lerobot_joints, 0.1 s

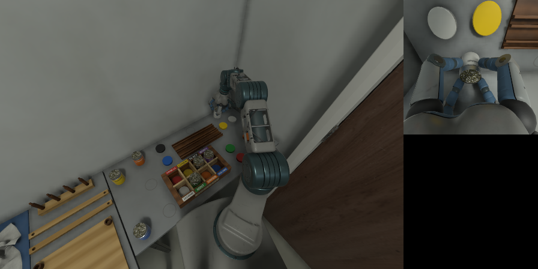R joints 47 -34 58 57 -10 55 -67, 728 -209 68, 19 6 -98, 43 89 14, 52, tips 0 -36 157, 35 0 158, 0 35 158, -36 0 157. Torso joints 539. Base. Camera 13 139 757, 61 -20 -77, -31 -95 0
{"j1.pos": 47.0, "j2.pos": -33.9, "j3.pos": 57.6, "j4.pos": 57.3, "j5.pos": -10.4, "j6.pos": 54.6, "j7.pos": -67.5, "grip.pos": 32, "thumb_x.pos": 0.0, "thumb_y.pos": -35.9, "thumb_z.pos": 157.3, "index_x.pos": 35.2, "index_y.pos": 0.0, "index_z.pos": 157.7, "middle_x.pos": 0.0, "middle_y.pos": 34.9, "middle_z.pos": 157.8, "ring_x.pos": -35.5, "ring_y.pos": 0.0, "ring_z.pos": 157.4, "t1.pos": 539.4, "forward.pos": 0.0, "left.pos": 0.0, "turn_left.pos": 0.0}

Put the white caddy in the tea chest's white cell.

{"j1.pos": 47.0, "j2.pos": -33.9, "j3.pos": 57.6, "j4.pos": 57.3, "j5.pos": -10.3, "j6.pos": 54.6, "j7.pos": -67.5, "grip.pos": 20, "thumb_x.pos": 0.0, "thumb_y.pos": -30.6, "thumb_z.pos": 156.9, "index_x.pos": 28.5, "index_y.pos": 0.0, "index_z.pos": 156.9, "middle_x.pos": 0.0, "middle_y.pos": 27.8, "middle_z.pos": 157.0, "ring_x.pos": -29.6, "ring_y.pos": 0.0, "ring_z.pos": 156.6, "t1.pos": 539.4, "forward.pos": 0.1, "left.pos": 0.0, "turn_left.pos": 0.0}
